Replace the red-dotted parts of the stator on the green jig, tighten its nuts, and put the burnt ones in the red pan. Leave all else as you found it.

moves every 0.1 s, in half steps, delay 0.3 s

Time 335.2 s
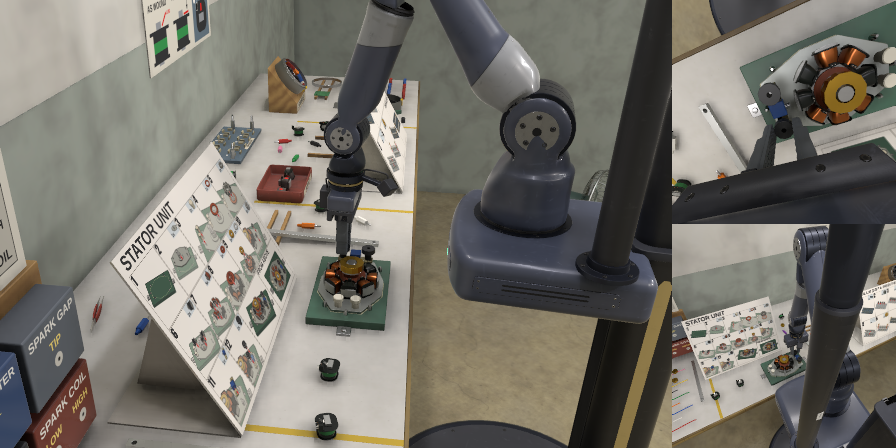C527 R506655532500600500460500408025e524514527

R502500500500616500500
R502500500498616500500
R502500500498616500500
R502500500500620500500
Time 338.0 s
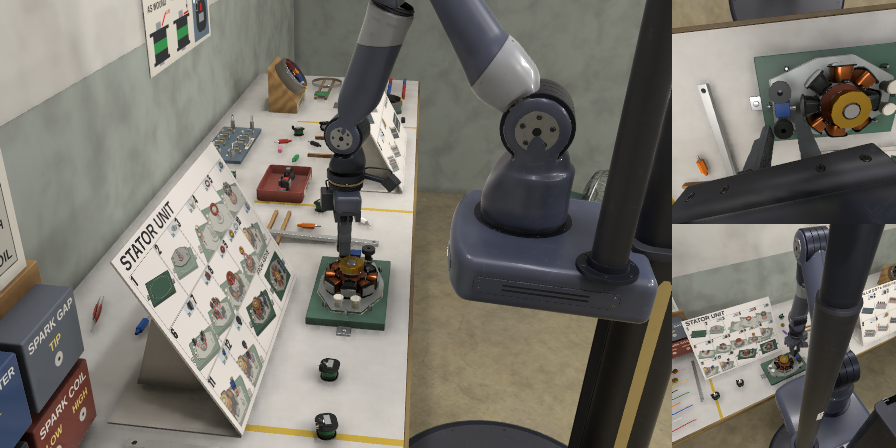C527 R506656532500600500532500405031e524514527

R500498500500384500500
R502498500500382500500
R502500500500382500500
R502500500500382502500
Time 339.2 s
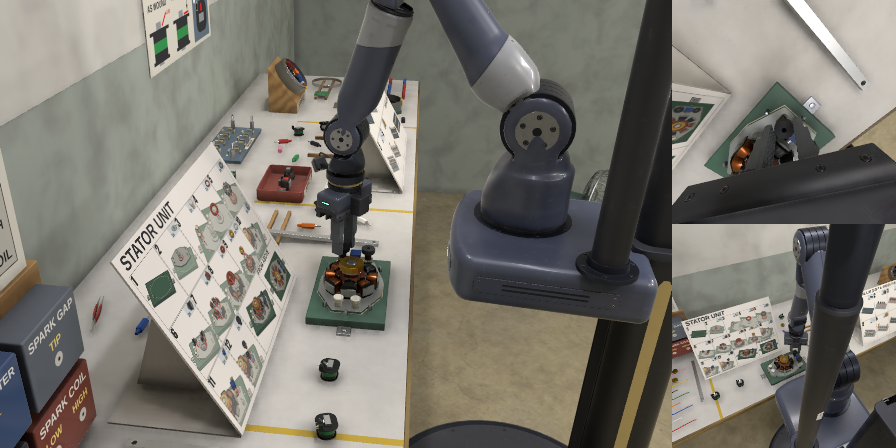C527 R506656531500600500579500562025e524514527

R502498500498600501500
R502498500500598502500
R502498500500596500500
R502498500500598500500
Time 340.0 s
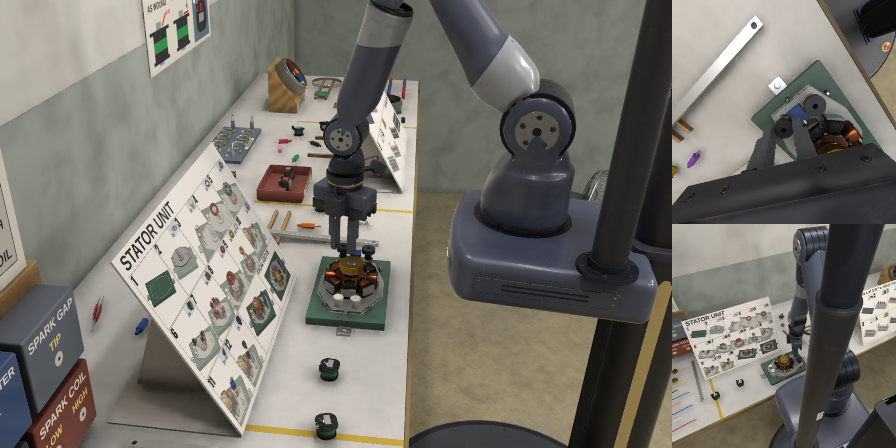C527 R506656532500600500576500435025e524514527

hold
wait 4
R504498501500520500500
R504498501500542500500
R504498501500550500500
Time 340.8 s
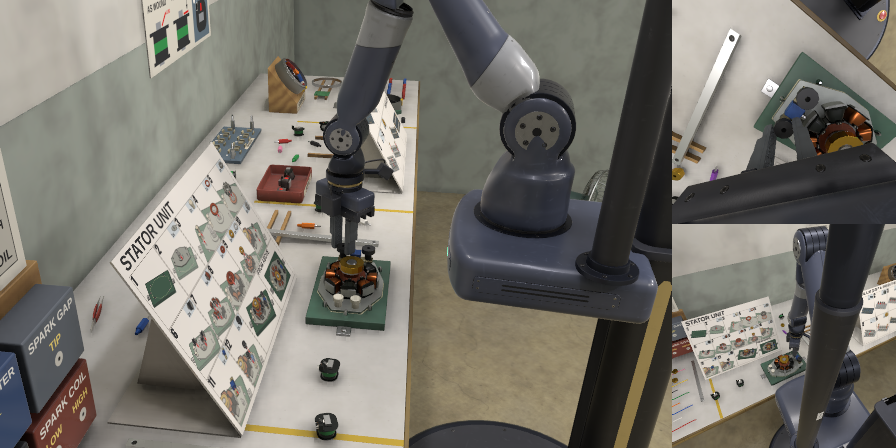C527 R506656532500600500570500428024e524514527

R504498501500548500500
R504496499500550500500
R504496499500550500500
R504498499500550500500
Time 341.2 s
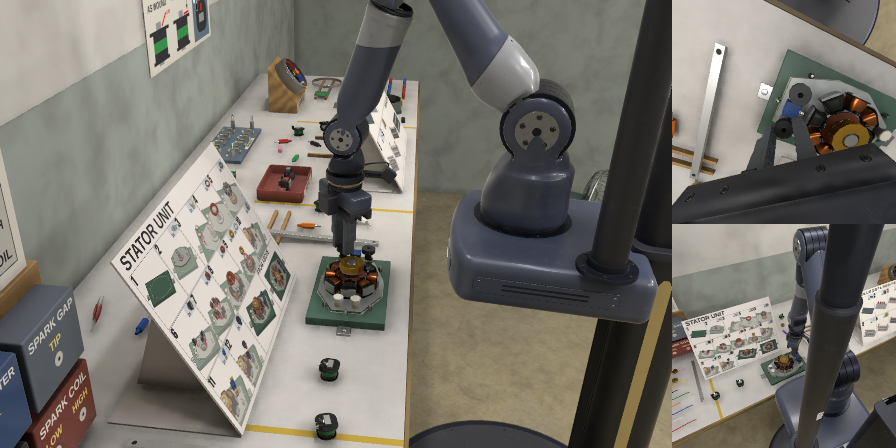C527 R506656532500600500546500411024e524514527

R504498499498552500500
R504498499498552500500
R504496499500550500500
R504496499500550500500
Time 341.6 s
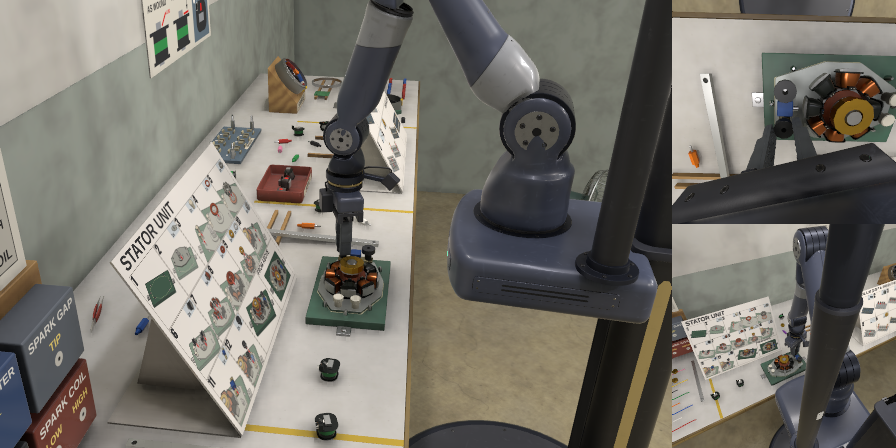C527 R506656532500600500511500401025e524514527

R504498499498550500500
R504498499498538500500
R504496499500526500500
R502498500500498500500
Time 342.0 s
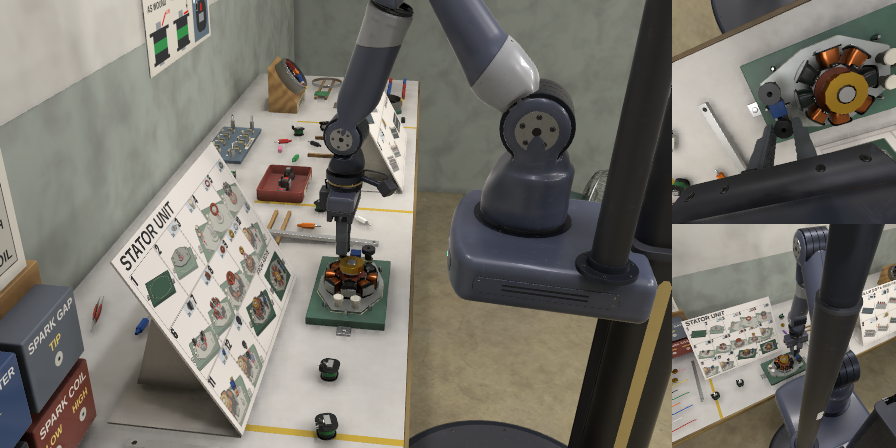C527 R506656532500600500470500405025e524514527

hold
hold
hold
hold
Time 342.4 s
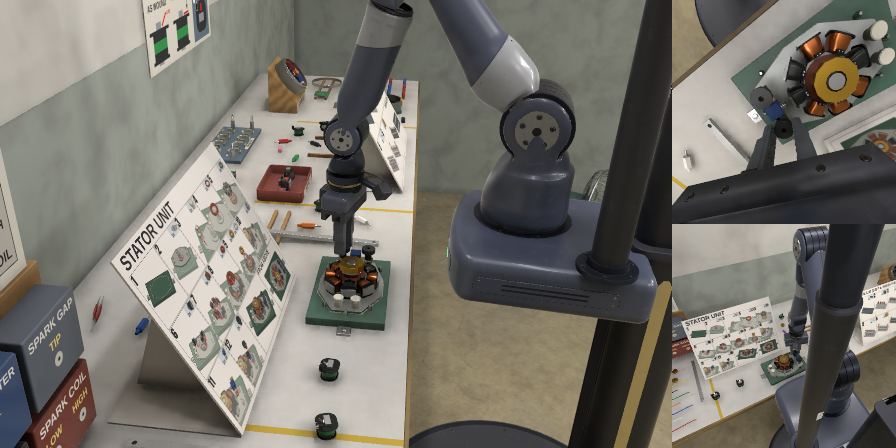C527 R506656532500600501465500406024e524514527

R502498500498522500500
R502498500498542500500
R502498500498534500500
R502498500500514500515
R502500500500502502511
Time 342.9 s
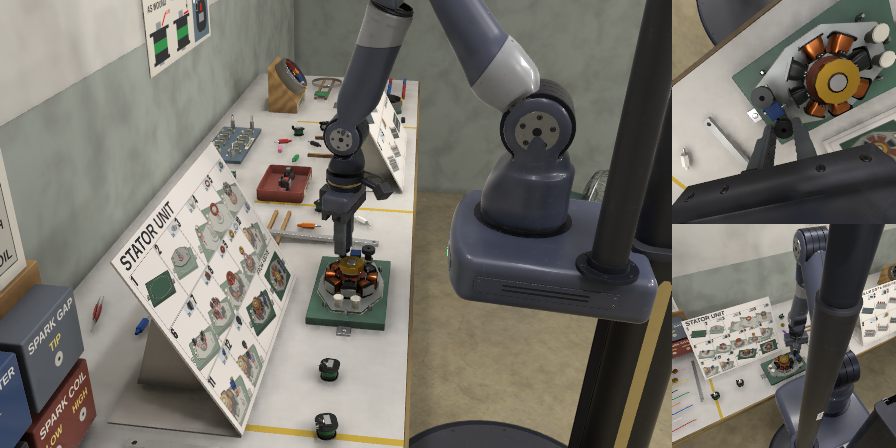C527 R506656532500600500456500410025e524514527

hold
hold
R500498500
hold
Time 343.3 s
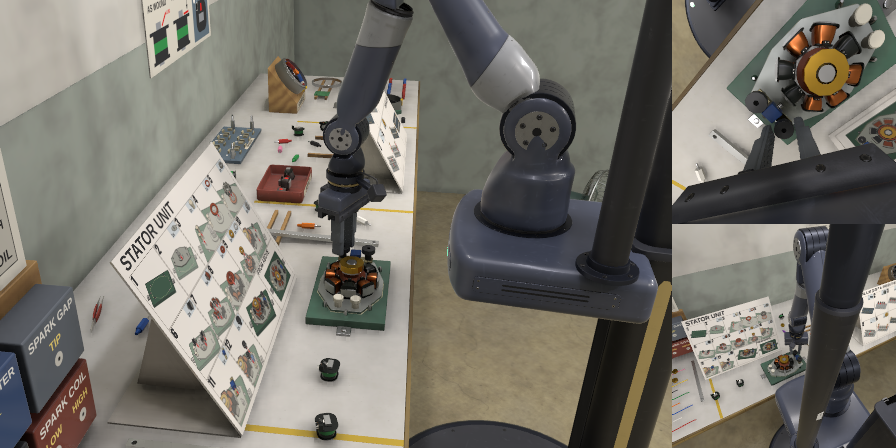C527 R507656532500600499447499415035e524514527

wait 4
R500500500
hold
hold
R502500500
hold
R502496500
R502474500
R504450499
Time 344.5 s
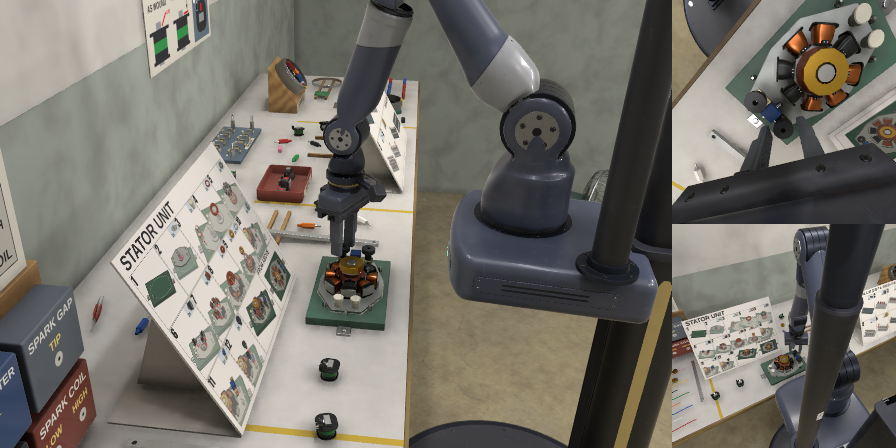C527 R506656532500600499447499415035e523514527

R511434499
R517426496500500498500
R529422493
R538420489500500500525
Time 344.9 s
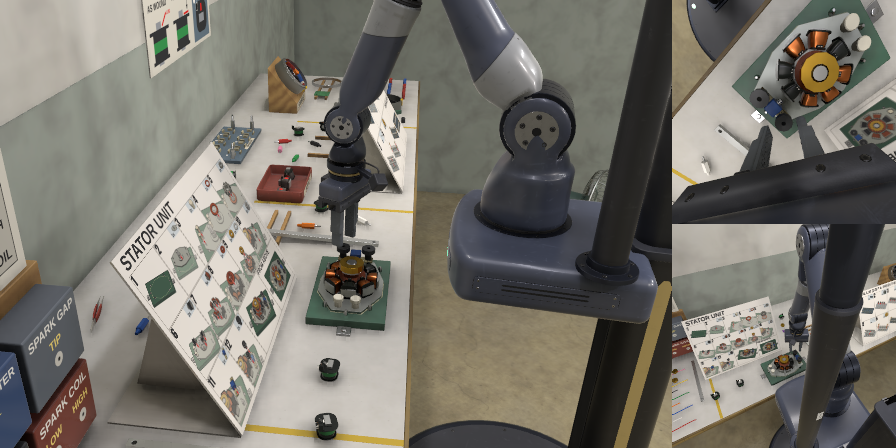C527 R507647531499600500447499415035e532507525

R542430488500500500500
R538440489
R527458492
R517472496
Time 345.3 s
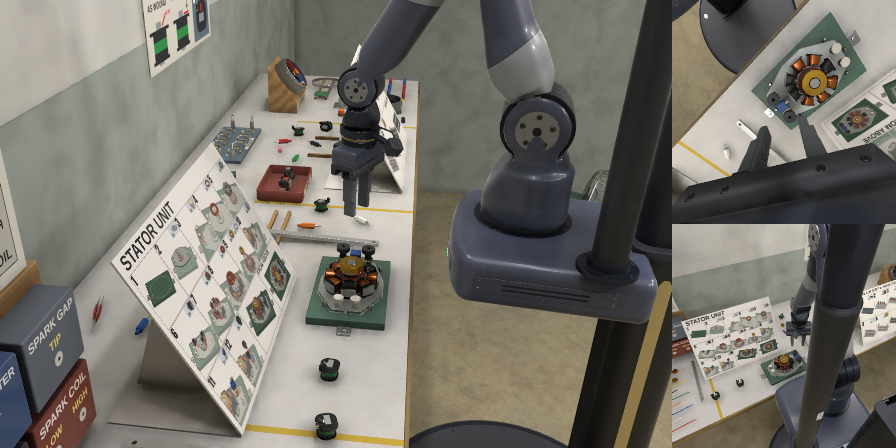C527 R515629529500600500447500415052e552496519

hold
R504496501
hold
hold
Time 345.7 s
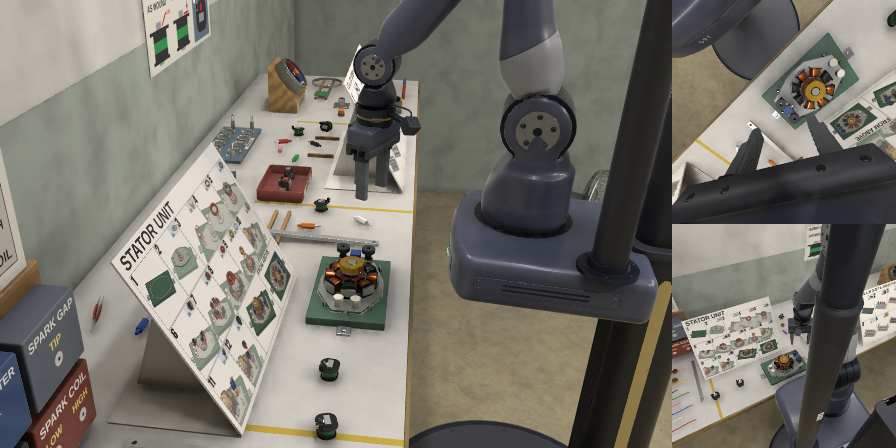C527 R518624528500600500447500415060e562493516

R500500500
hold
hold
hold
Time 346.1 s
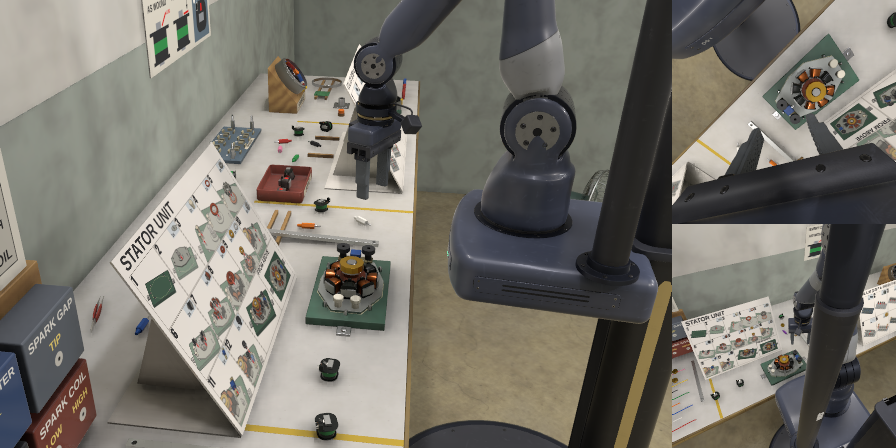C527 R518624528500600500447500415060e562493516

hold
hold
hold
hold
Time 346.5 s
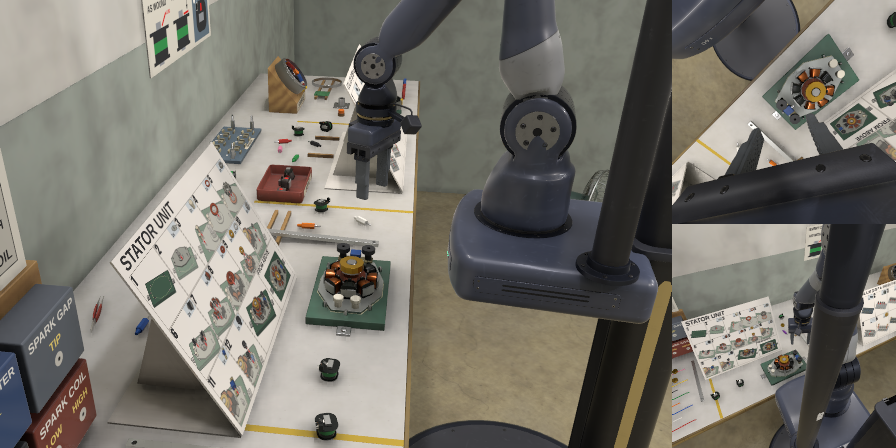C527 R518624528500600500447500415060e562493516

done
